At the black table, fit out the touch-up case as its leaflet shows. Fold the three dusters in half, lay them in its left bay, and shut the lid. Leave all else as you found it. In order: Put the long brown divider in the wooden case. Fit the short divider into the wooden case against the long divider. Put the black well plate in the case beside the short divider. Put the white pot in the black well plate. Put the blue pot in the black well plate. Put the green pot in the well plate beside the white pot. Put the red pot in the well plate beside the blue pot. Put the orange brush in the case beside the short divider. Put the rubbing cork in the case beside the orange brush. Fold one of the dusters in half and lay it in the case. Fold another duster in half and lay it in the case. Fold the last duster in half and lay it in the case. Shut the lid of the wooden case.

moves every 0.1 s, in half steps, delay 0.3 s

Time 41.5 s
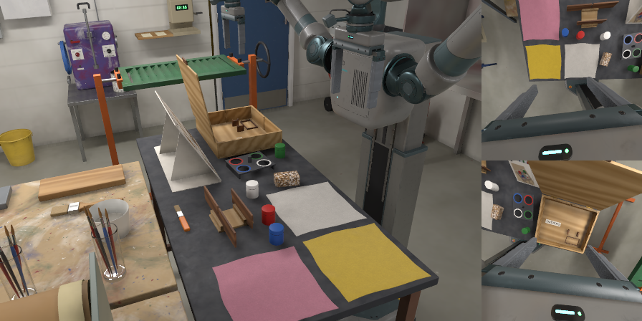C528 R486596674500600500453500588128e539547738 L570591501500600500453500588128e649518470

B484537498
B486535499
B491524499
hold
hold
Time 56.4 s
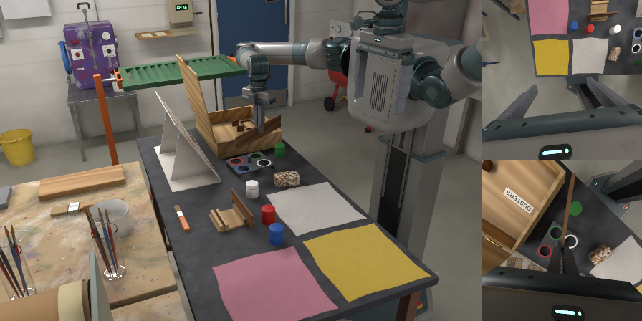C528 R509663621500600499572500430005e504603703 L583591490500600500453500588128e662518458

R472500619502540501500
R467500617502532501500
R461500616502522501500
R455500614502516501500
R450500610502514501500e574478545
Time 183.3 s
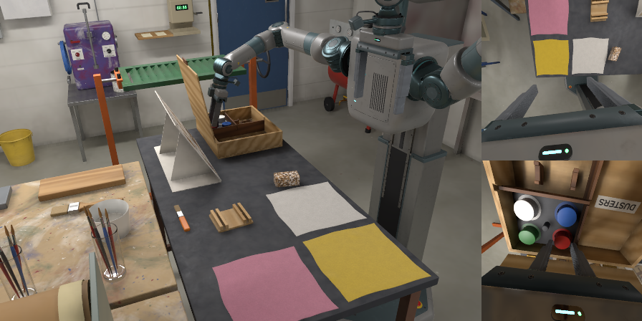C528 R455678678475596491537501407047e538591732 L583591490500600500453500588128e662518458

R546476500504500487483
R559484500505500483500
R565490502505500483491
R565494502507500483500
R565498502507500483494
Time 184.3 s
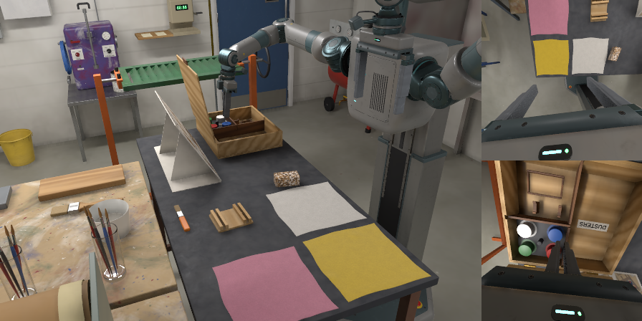C528 R476672678494600498537500407000e543587734 L583591490500600500453500588128e662518458

R530520499e500510500
R513522498501500496500
R506520500501500498500
R503512499
R502504501
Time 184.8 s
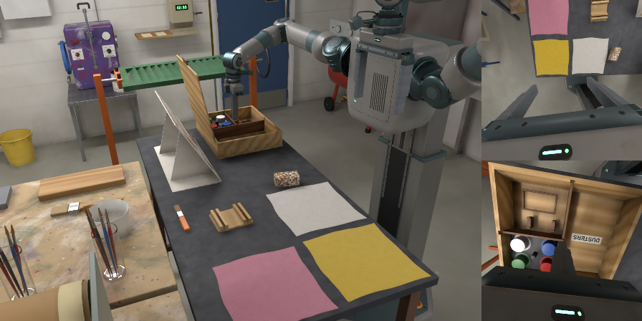C528 R483676679500600500537500407000e544588735 L583591490500600500453500588128e662518458

hold
hold
R503500499
R503504499
R503508499
R503510499
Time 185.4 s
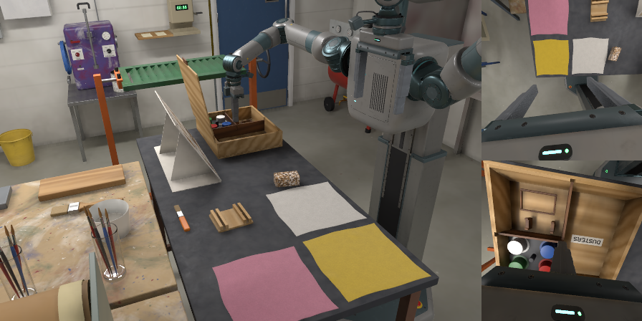C528 R483678679500600500537500407000e543588735 L583591490500600500453500588128e662518458

R503510499
R503510499
R503510499
R503510499
R503508499
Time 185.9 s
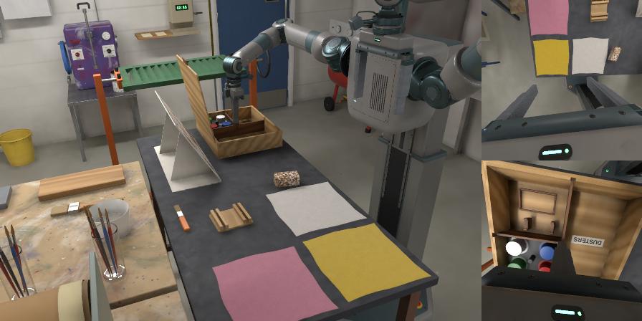C528 R483681679500600500537500407000e542589734 L583591490500600500453500588128e662518458

R502506501
R502504501
hold
hold
hold
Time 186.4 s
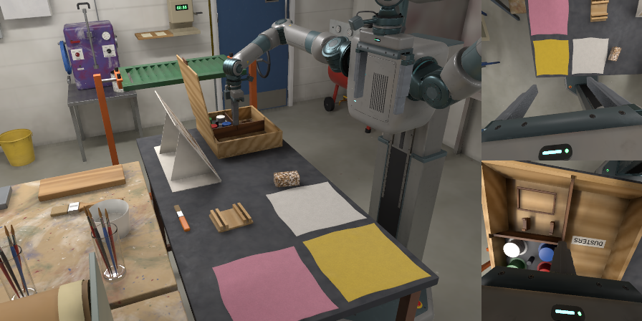C528 R483682679500600500537500407000e542589734 L583591490500600500453500588128e662518458

R502496501
R503486499
R503466499
R506448496
R511438485500494500500
R517438468500488500500
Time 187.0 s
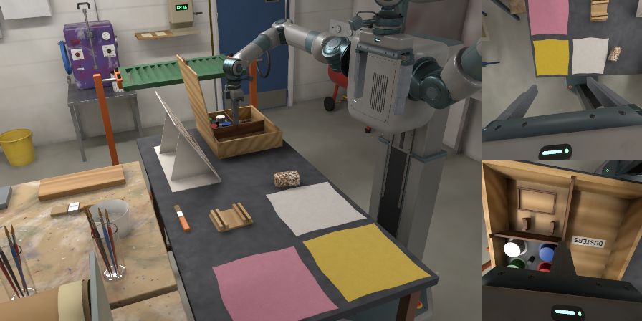C528 R483679679500600500537500407000e542589734 L583591490500600500453500588128e662518458

R523442440500478500500
R531450417500472500510
R534464400500466500509
R536478388500462500504
R536490381500458500500
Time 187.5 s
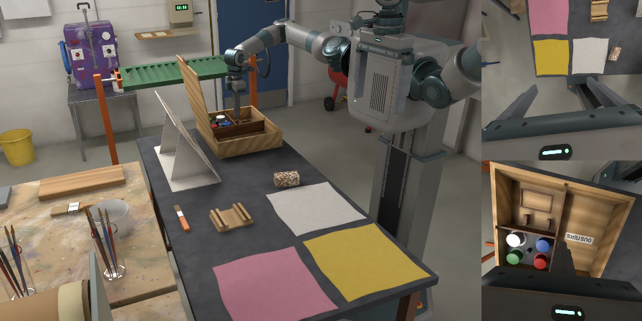C528 R487667668500600500548500413010e541589734 L583591490500600500453500588128e662518458

R535496379500458500507
R535500379500458500500
R534502381500460500507
R534502381500458500500e406556413
R532502380500458500506
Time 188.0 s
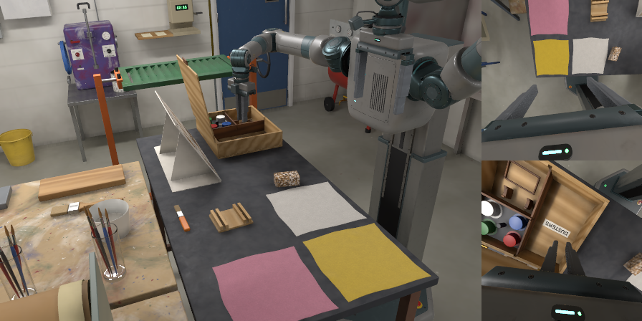C528 R493666646499600500570501429020e525600724 L583591490500600500453500588128e662518458

R529502377501458498500
R523502377499458497507
R516502377498458499500
R508502377499458502500
R499504378499464502500e433530369
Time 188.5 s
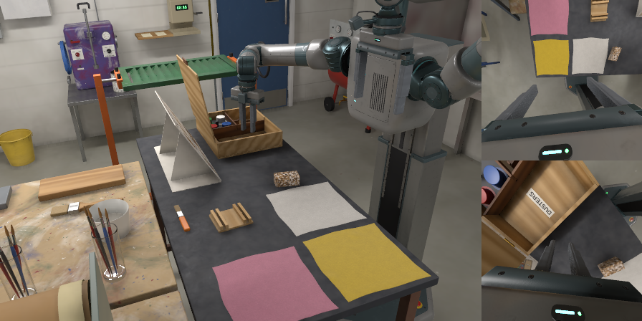C528 R499667620500600501589500454040e505612703 L583591490500600500453500588128e662518458

R491506377501468504500e437504375
R480506380500472506500e447494378
R471504380500472506503
R464506382498472506500e463490387
R458506383498472506500e468478391
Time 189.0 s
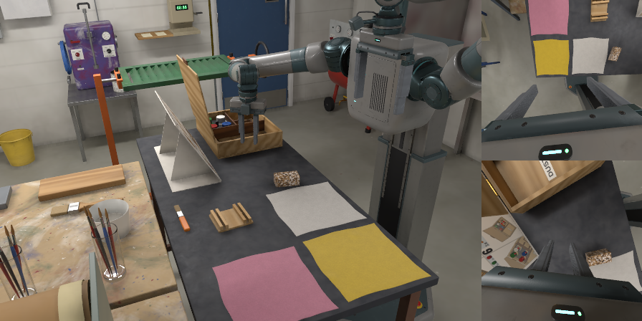C528 R498668593498600501598502479040e491616676 L583591489500600500453500588128e662518458

R454506387498472506500
R454506387498474508500
R454506387498474508500
R452508386498474508500
R447508389498472506500
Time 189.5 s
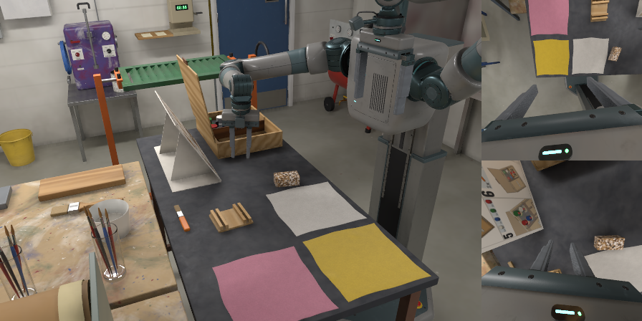C528 R489670566494600500600506501043e484614652 L583591489500600500453500588128e662518459

R442510393500472506500
R434512397498474506500
R429514402498476506500
R420516409497478503500
R414518416497480503500
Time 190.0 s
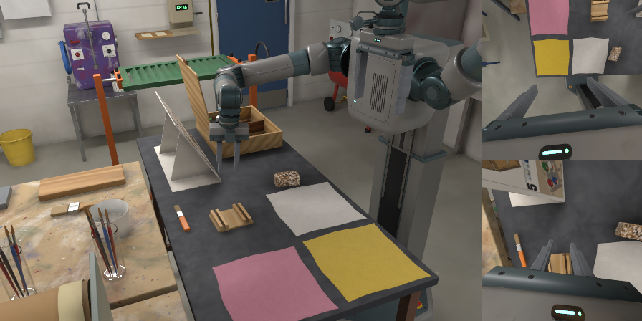C528 R477673542491600499597509521043e484613629 L583592489500600500453500588128e662518459

R409520423497482503500
R408522426497482503500
R412522434497482501500
R420522443499484502500
R436526456499488502500
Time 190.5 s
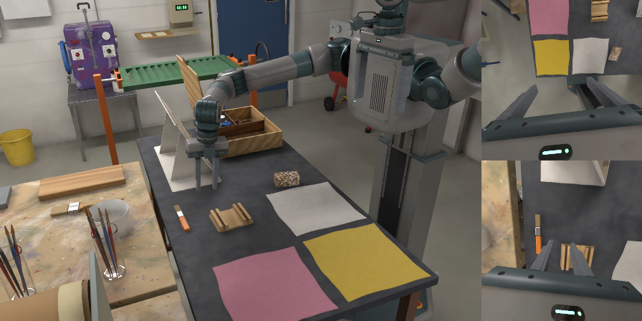C528 R458677524491600497593509535043e487612610 L583592489500600500453500588128e663518459

R452532468499492504500
R466542483
R478546491
R486542498
R492532499
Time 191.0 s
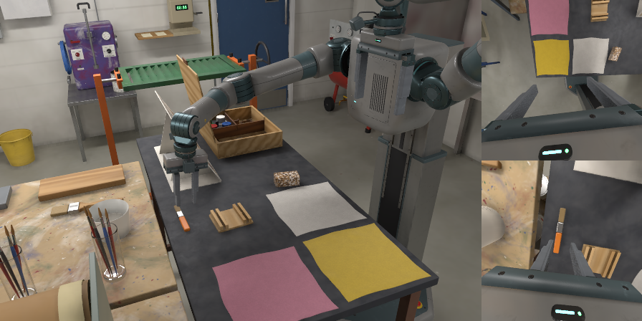C528 R447684515491600497590509542043e493612593 L583592489500600500453500588128e663518459

hold
R499506502
hold
hold
hold
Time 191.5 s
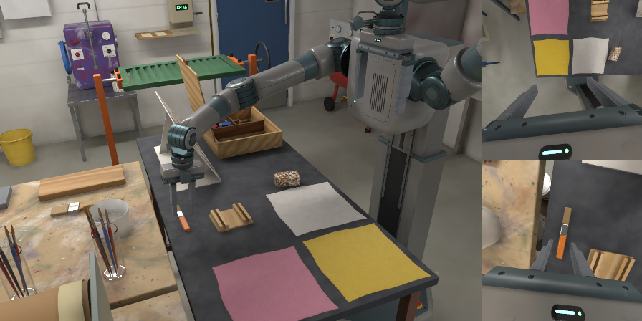C528 R445690514490599496590510542043e495615590 L583592489500600500453500588128e663518459

hold
R500498506
hold
R502498507
R503498505
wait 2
R501504503
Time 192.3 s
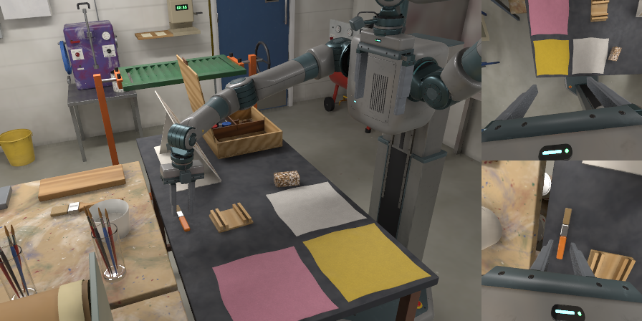C528 R445690515490599496590510542043e495615591 L583592489500600500453500588128e663518459

R501510503498500499495
R501516504
R501520504500502500497
R501524504
R503526503500502500497
R503524503
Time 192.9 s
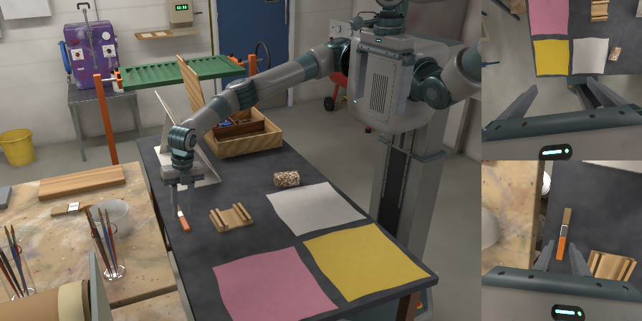C528 R445692515491599496590510542035e495616591 L583592489500600500453500588128e663518459

R501518504
R501510504
hold
hold
hold
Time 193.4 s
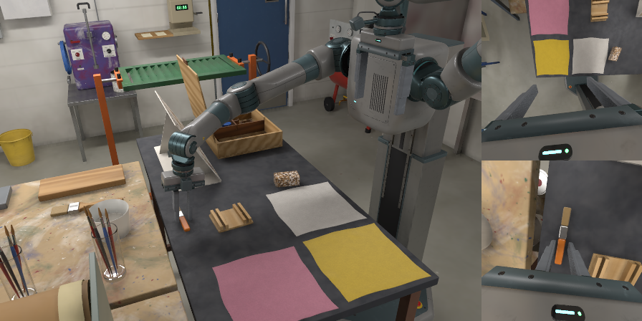C528 R445697515491599496591510541032e496619589 L583592489500600500453500588128e663518459

R501496503500500500468
hold
hold
hold
R503498505
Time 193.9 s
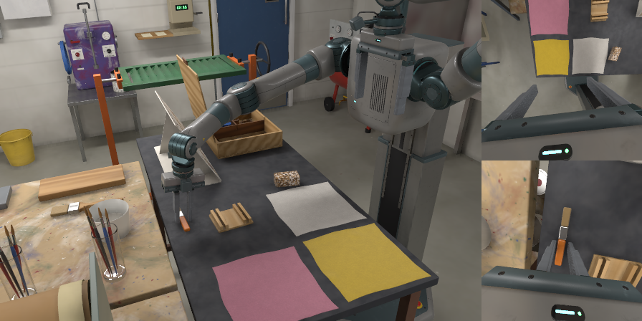C528 R444697515490599496591510541019e497618589 L583591489500600500453500588128e663518459

hold
hold
hold
R501492503
R501484503
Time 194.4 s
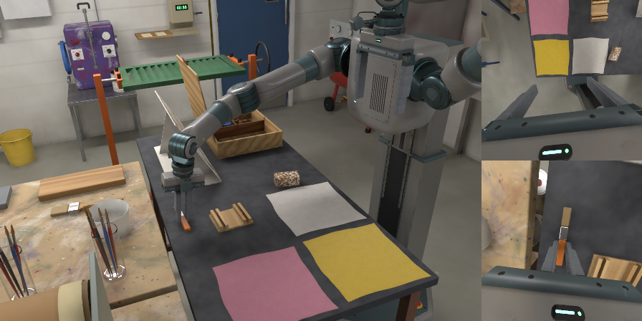C528 R445697515490599496591510541019e496619589 L583592489500600500453500588128e663518459

R501472503
R503466503
R505464504
R509464505
R512460508
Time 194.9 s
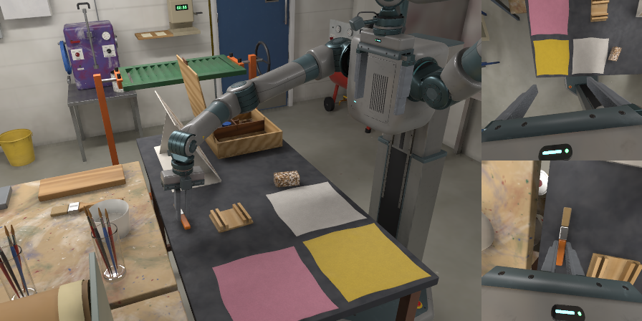C528 R444694515490599496591510541019e496617590 L583592489500600500453500588128e663518459

R515454511
R520450515
R524448516
R529452520
R533454523
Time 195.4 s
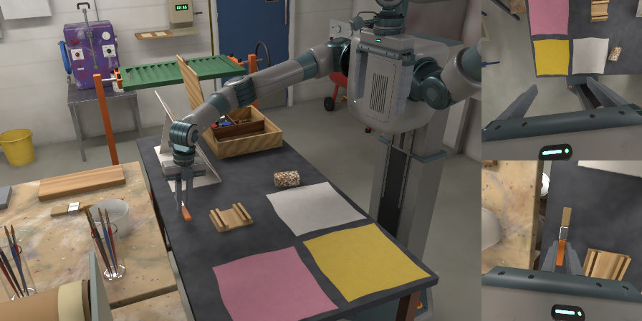C528 R447685516490599496591511541019e493613595 L583592489500600500453500588128e663518458

R541460530
R551466537501502498500
R564476550
R573482561501502498500
R577486567
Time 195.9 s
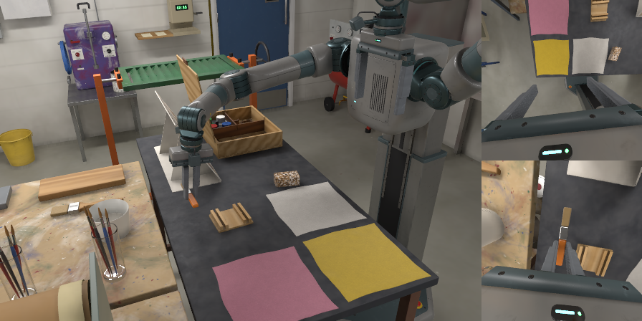C528 R455676522490599496591511540019e488610605 L583592489500600500453500588128e663518458

R579488569501502498500
R576488571
R572490576501502498500
R568490583501502496500
R563492592
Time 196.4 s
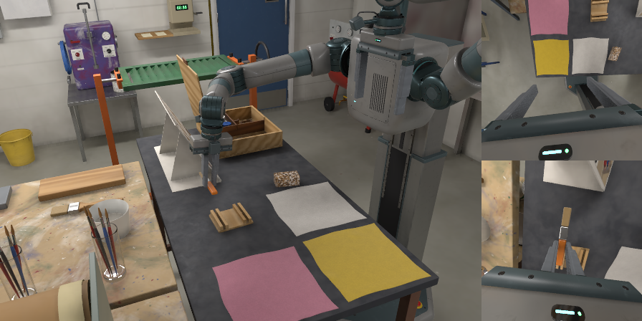C528 R470673534489599496591511539019e484611621 L583591489500600500453500588128e663518458

R556492600502502494500
R550494606
R546496607504502493500
R543496608
R541496610504500495500
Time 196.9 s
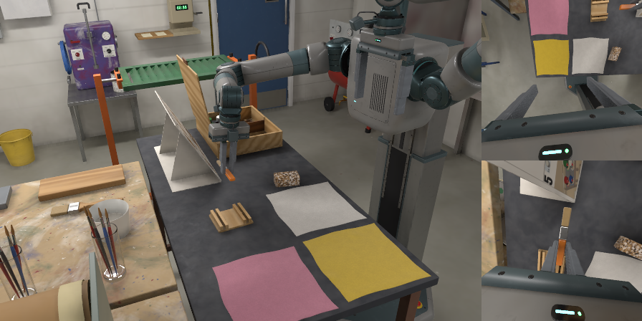C528 R482672553491600496592510538019e483612640 L583591489500600500453500588128e663518458

R541496610502500494500
R542496610502502494500
R542496610502502494500
R541496610504502495500
R539496609504500495500
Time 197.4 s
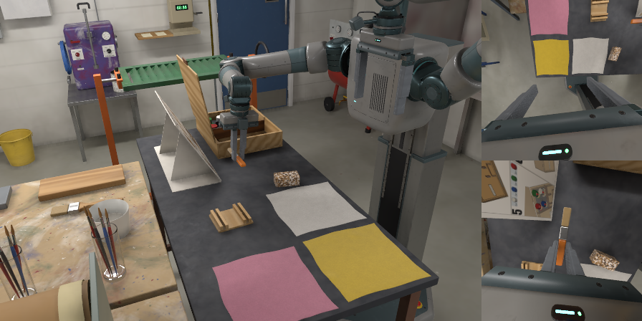C528 R492671578494600497592506538019e486611662 L583591489500600500453500588128e662518458

R537496608504500495500
R534496610502500494500
R527496612502502494500
R521498612502502494500
R516498614
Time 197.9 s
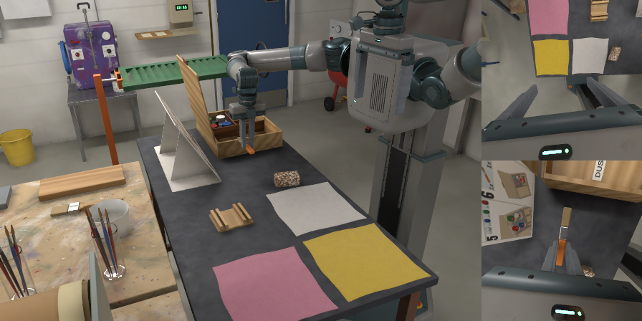C528 R499670601497600499593503538019e493610684 L583591489500600500453500588128e662518458

R512498613503500497500
R506498613
R498498613
R491500613
R487498613
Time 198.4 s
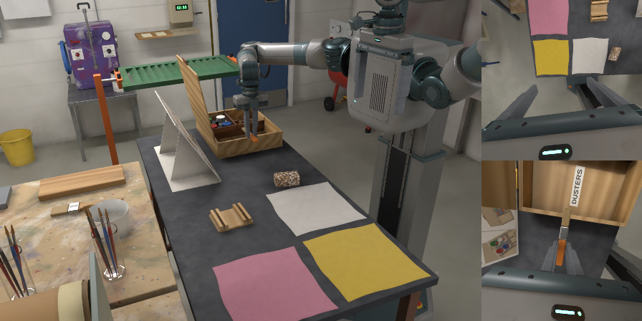C528 R502670623500600500593500537019e508605708 L583591490500600500453500588128e662518458

R484500610
R479500611
R475500610
R473500609
R475500610
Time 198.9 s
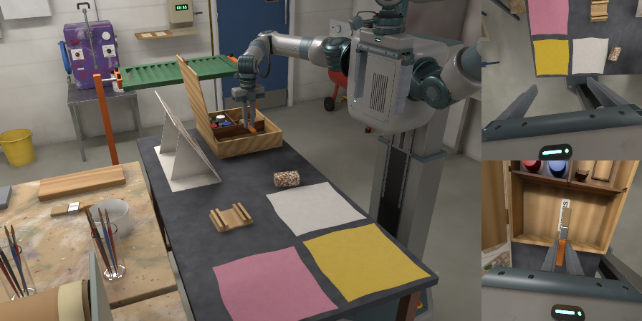C528 R498670650500600500593500537019e528597726 L583591490500600500453500588128e662518458

R475500610
R475500610e567478532
R473500609
R474500607
R477500606
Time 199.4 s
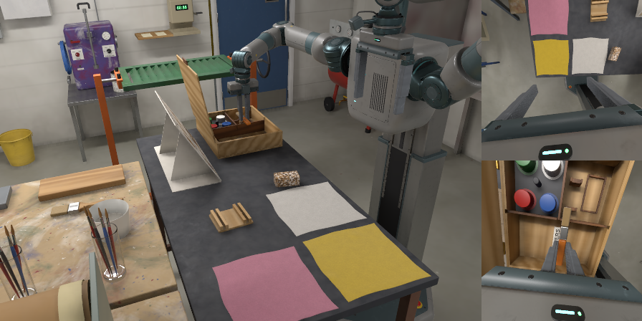C528 R492671671501600500593500537019e545590736 L583591490500600500453500588128e662518458

R480504594
R483508581
R485520560
R488528543
R494534525
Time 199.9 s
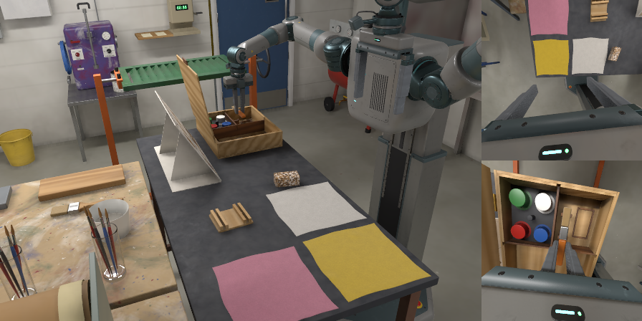C528 R487672692500600500593500537019e555586739 L583591490500600500453500588128e662518458

R498534512
R501532504
R502530501
R502528501
R503522499
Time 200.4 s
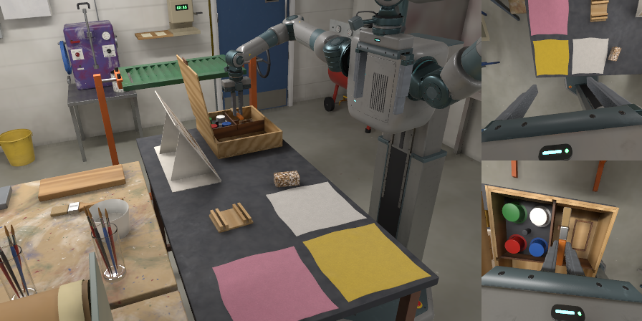C528 R485680698500600500593500537019e555586739 L583591490500600500453500588128e662518458

R503514499
hold
hold
hold
hold
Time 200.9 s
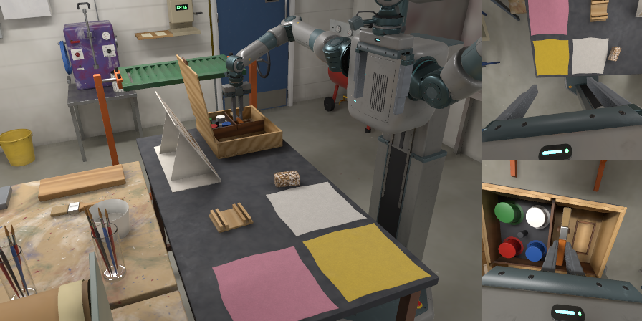C528 R485684698500600500593500537019e553587739 L583591490500600500453500588128e662518458

hold
R503496497
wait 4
R503502499
R503506497
R503510497
R503512497
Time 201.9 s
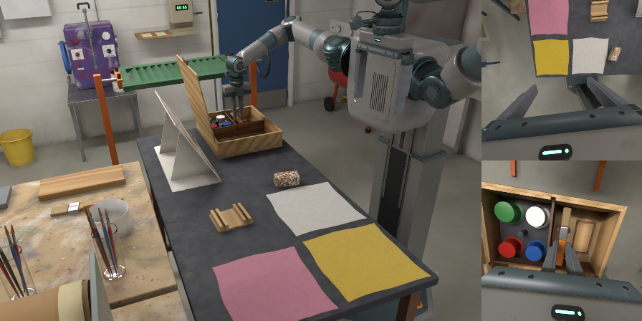C528 R485684698500600500593500537019e553587739 L583591490500600500453500588128e662518458

R503512499
R503510499
R503506499
hold
hold
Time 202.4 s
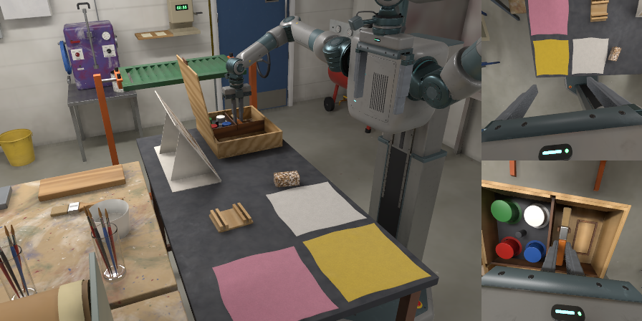C528 R485687698500600500593500537019e552587738 L583591490500600500453500588128e662518458

hold
R503500499
R503498499500500500510
R503498499500500500508
hold
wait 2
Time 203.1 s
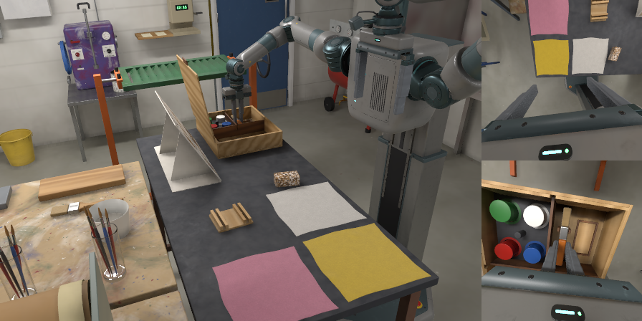C528 R485687697500600500593500537028e552587738 L583591490500600500453500588128e662518458

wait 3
R503490499
R503480499
R503464499
R502452501e513498504
R502446501e515500505
R503444499500500500503e513500504
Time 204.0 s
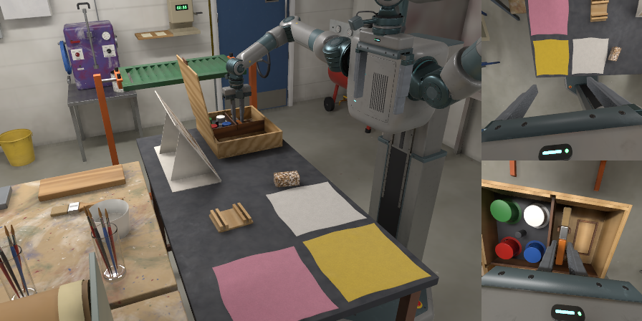C528 R485685697500600500593500537027e553587739 L583591490500600500453500588128e662518458

R503444490e508498502
R504448480500500500511
R504454455
R504460430500500500512
R505464405
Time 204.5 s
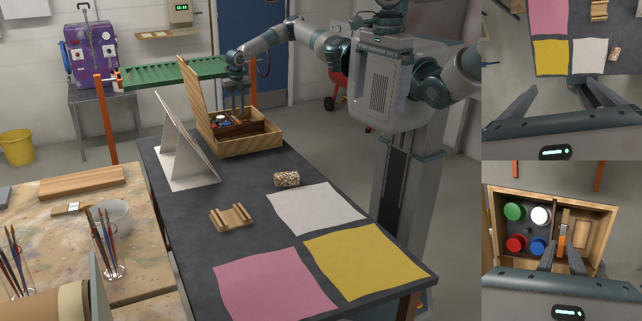C528 R485673696500600500593500537041e556586739 L583591490500600500453500588128e662518458

R508470389500502500508
R513482382500504500500
R518494380500506500508
R520502378498506499500
R522504379498506499508
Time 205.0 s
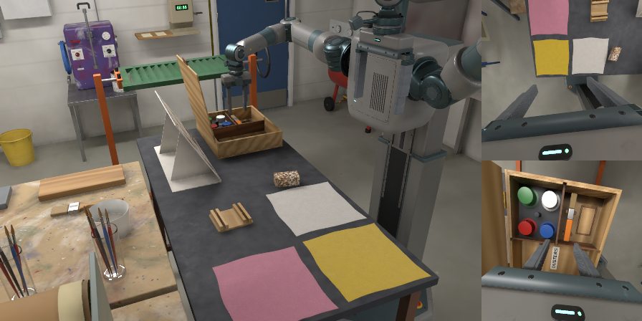C528 R486667677499600501593500536061e546589736 L583591490500600500453500588128e662518458

R520504378498506499500
R520504378500506500508
R520504378500506500500
R522504379500506500508e405536423
R526506378498506499500e409530418
